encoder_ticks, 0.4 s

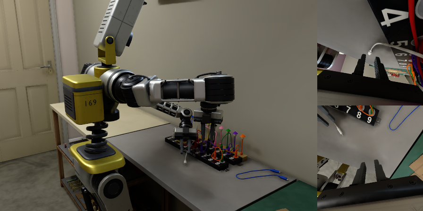R joints 110 66 -117 124 92 -78 21, 354 -263 196, 0 0 -100, 58 -81 0, 24. L joints 62 10 -91 56 121 -69 82, 405 -57 45, -46 -58 -67, 78 -62 0, 25. Torso joints 472. Base. Camera -415 -1078 643, 53 81 -27, 84 -55 -1
3299,2797,713,3464,3091,1157,2285,24,2757,2167,1015,2688,3423,1262,2983,25,472,0,0,2048

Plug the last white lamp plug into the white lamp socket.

3299,2797,713,3464,3091,1157,2284,24,2752,2164,1014,2695,3418,1271,2990,25,472,0,0,2048
